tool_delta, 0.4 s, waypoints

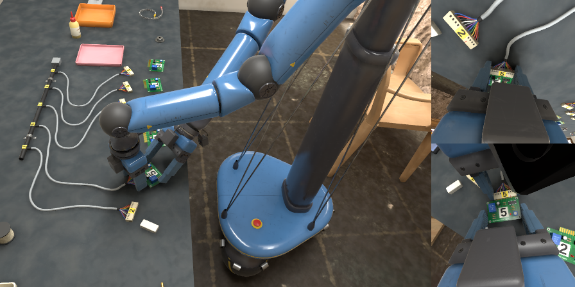R -88 732 570, -55 67 -49, -66 0 75, 74. L -138 734 537, 7 99 7, -67 0 74, 51. Camera 755, 8 73 68, 99 -10 0

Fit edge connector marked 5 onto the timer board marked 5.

R502500499501501500489 L498499501500498500489
